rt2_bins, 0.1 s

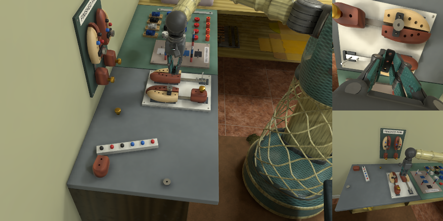R 499 -589 120, 0 1 -100, 47 -88 -1, 20. Base. Camera 1350 98 953, -53 -46 -71, -66 75 2

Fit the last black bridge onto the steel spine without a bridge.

0 122 121 127 128 128 135 255 128 128 128
